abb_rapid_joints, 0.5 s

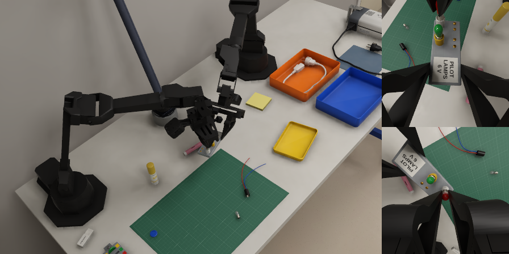R joints 54 20 74 -1 84 166, 338 -95 161, 4 2 -100, 93 -37 3, 9. L joints 61 18 93 13 34 158, 307 -22 125, 18 -57 -80, -96 -27 -2, 45. Camera 987 -656 1109, -56 44 -71, 70 71 -11
T_ROB_R: MoveAbsJ [53.9,20.4,73.6,-1.2,83.8,165.8], vmax, fine, tool0;
T_ROB_R: g_MoveTo 9.4;
T_ROB_L: MoveAbsJ [60.8,18.0,92.5,12.7,33.8,157.8], vmax, fine, tool0;
T_ROB_L: g_MoveTo 44.9;

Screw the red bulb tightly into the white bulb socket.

T_ROB_R: MoveAbsJ [53.9,20.4,73.7,-1.2,83.8,165.9], vmax, fine, tool0;
T_ROB_R: g_MoveTo 24.4;
T_ROB_L: g_MoveTo 34.9;
